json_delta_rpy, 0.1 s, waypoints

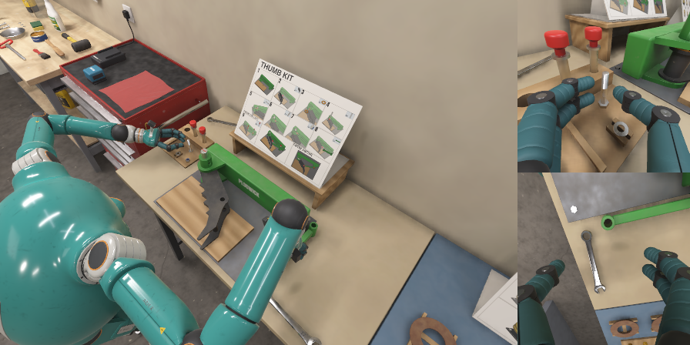R 359 -513 163, -1 0 -100, 98 -17 -1, 98, tips 0 -58 146, 12 57 147, -12 57 147. L 524 163 64, 68 -70 -23, -72 -70 0, 22, tips 0 20 145, 12 -19 146, -12 -19 147. Base. Camera 81 -682 900, 49 44 -75, 67 -74 0

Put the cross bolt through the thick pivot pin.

{"right": {"position": {"x": 0.0, "y": 0.1, "z": 0.1}, "rotation": {"roll": -0.2, "pitch": 0.3, "yaw": -0.4}, "grip": 0.78, "thumb": {"thumb_x": 0.0, "thumb_y": -0.2, "thumb_z": 0.0}, "index": {"index_x": 0.0, "index_y": 0.4, "index_z": 0.0}, "middle": {"middle_x": 0.0, "middle_y": 0.0, "middle_z": 0.6}}, "left": {"position": {"x": 10.1, "y": -11.1, "z": -20.0}, "rotation": {"roll": 0.3, "pitch": 0.2, "yaw": 0.3}, "thumb": {"thumb_x": 0.0, "thumb_y": 0.3, "thumb_z": 0.1}, "index": {"index_x": 0.0, "index_y": -0.3, "index_z": 0.3}, "middle": {"middle_x": 0.0, "middle_y": -0.3, "middle_z": 0.1}}, "base": {"forward": 0.0, "left": 0.4, "turn_left": 0.0}}
